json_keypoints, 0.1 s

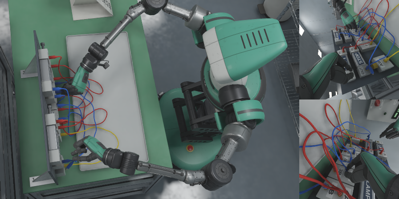R 761 -45 108, 85 -1 -53, 1 100 0, 0, tips 16 37 124, 19 53 126, 6 45 62, -10 43 56, -22 42 51. L 747 264 258, 84 11 -52, -13 99 0, 0, tips 15 -36 124, 17 -53 126, 7 -43 71, -10 -41 62, -21 -40 56. Base. Camera 720 570 1592, -19 -33 -93, -97 20 13
{"right": {"points": [659.0, -43.4, 170.9, 760.8, -54.7, 107.6, 761.0, -34.7, 107.5], "thumb": [15.5, 37.0, 124.3], "index": [18.6, 53.4, 126.1], "middle": [6.5, 45.0, 62.4], "ring": [-10.1, 42.6, 55.9], "little": [-22.0, 42.1, 50.5]}, "left": {"points": [645.5, 250.8, 321.0, 745.5, 273.8, 258.0, 748.1, 253.9, 258.0], "thumb": [14.6, -35.8, 123.9], "index": [16.7, -53.4, 126.1], "middle": [6.5, -43.1, 71.2], "ring": [-9.6, -40.8, 62.2], "little": [-21.4, -40.3, 56.3]}, "base": [0.0, 0.0, 0.000]}

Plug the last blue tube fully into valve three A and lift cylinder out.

{"right": {"points": [658.2, -43.4, 171.2, 760.0, -54.6, 107.8, 760.2, -34.5, 107.7], "thumb": [16.6, 51.7, 119.6], "index": [18.9, 39.0, 120.2], "middle": [6.5, 45.0, 62.3], "ring": [-10.5, 42.0, 56.5], "little": [-21.6, 42.1, 50.4]}, "left": {"points": [634.8, 232.8, 314.6, 728.6, 275.3, 251.3, 737.0, 246.7, 251.6], "thumb": [14.7, -29.0, 124.0], "index": [14.7, -65.4, 126.1], "middle": [6.5, -43.2, 74.4], "ring": [-9.6, -40.8, 64.2], "little": [-21.4, -40.3, 58.3]}, "base": [0.2, 0.0, 0.000]}
